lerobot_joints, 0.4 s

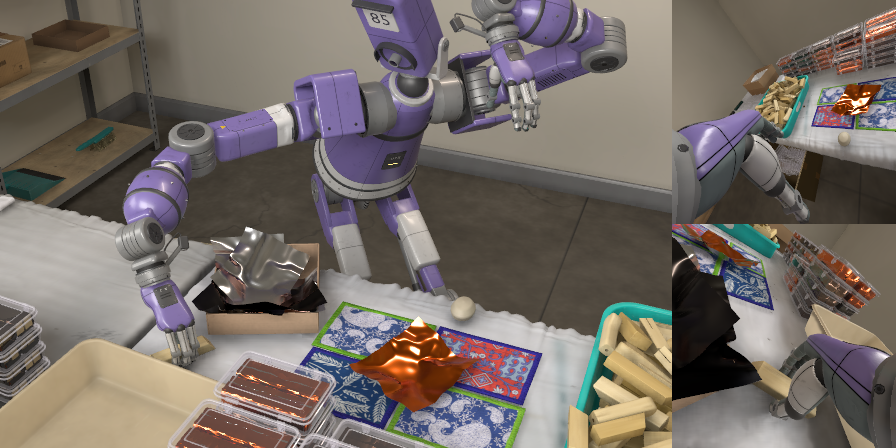R joints 63 89 -36 63 121 -54 -50, 467 -620 17, 0 0 -100, 98 21 0, 39, tips 15 20 124, 21 74 125, 4 74 125, -12 74 122. L joints 161 36 -66 119 -81 111 -96, 394 77 350, 0 0 -100, -100 0 0, 96, tips 15 12 123, 21 -106 124, 4 -106 125, -13 -107 122. Torso joints 259. Camera 1684 -754 1018, -80 29 -52, 35 94 -1
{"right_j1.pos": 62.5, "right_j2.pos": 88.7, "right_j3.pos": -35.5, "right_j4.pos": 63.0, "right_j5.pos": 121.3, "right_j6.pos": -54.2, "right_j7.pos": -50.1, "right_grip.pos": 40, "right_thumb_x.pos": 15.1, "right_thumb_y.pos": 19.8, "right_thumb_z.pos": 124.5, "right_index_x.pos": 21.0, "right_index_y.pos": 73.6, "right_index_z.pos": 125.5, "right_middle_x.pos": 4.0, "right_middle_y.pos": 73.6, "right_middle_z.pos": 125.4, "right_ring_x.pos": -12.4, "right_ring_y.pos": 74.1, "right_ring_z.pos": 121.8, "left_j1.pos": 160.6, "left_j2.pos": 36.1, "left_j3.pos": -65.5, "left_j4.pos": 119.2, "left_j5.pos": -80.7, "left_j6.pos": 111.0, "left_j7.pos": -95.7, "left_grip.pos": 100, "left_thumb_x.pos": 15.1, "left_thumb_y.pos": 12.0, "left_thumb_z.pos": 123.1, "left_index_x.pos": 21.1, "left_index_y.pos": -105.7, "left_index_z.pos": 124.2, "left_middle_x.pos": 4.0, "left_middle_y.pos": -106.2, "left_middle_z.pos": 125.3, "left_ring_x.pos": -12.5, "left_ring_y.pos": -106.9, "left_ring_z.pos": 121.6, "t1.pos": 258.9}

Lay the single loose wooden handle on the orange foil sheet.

{"right_j1.pos": 62.6, "right_j2.pos": 88.6, "right_j3.pos": -35.5, "right_j4.pos": 62.9, "right_j5.pos": 121.2, "right_j6.pos": -54.2, "right_j7.pos": -50.1, "right_grip.pos": 14, "right_thumb_x.pos": 15.2, "right_thumb_y.pos": 28.4, "right_thumb_z.pos": 124.5, "right_index_x.pos": 21.1, "right_index_y.pos": 63.7, "right_index_z.pos": 125.3, "right_middle_x.pos": 4.0, "right_middle_y.pos": 65.1, "right_middle_z.pos": 125.3, "right_ring_x.pos": -12.5, "right_ring_y.pos": 63.4, "right_ring_z.pos": 121.5, "left_j1.pos": 160.6, "left_j2.pos": 36.1, "left_j3.pos": -65.6, "left_j4.pos": 119.1, "left_j5.pos": -80.7, "left_j6.pos": 111.0, "left_j7.pos": -95.7, "left_grip.pos": 100, "left_thumb_x.pos": 15.1, "left_thumb_y.pos": 12.0, "left_thumb_z.pos": 123.1, "left_index_x.pos": 21.1, "left_index_y.pos": -105.7, "left_index_z.pos": 124.2, "left_middle_x.pos": 4.0, "left_middle_y.pos": -106.2, "left_middle_z.pos": 125.3, "left_ring_x.pos": -12.5, "left_ring_y.pos": -106.9, "left_ring_z.pos": 121.6, "t1.pos": 258.9}
